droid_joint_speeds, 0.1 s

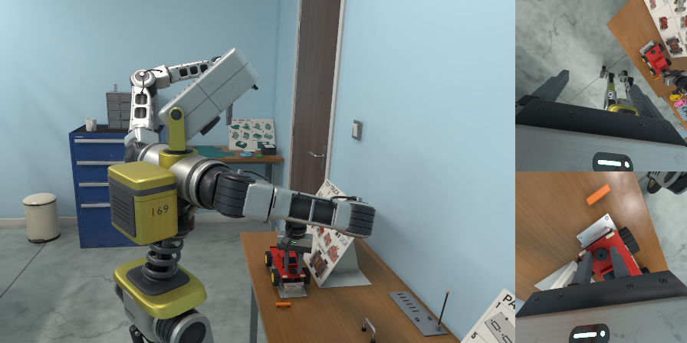R joints 76 42 -101 112 -108 75 39, 375 -146 89, 0 0 -100, -56 83 0, 32. L joints -23 140 40 79 134 -103 22, 421 313 518, 0 0 -100, 0 -100 0, 110. Torso joints 464. Base. Camera -478 -829 721, 67 69 -27, 72 -69 4

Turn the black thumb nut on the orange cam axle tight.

[0.13, -0.01, -0.17, 0.02, 0.03, -0.10, -2.19, 0.71, 0.00, 0.01, 0.00, 0.00, 0.00, 0.00, 0.00, 0.00, -0.001, 0.000, 0.000, 0.00]
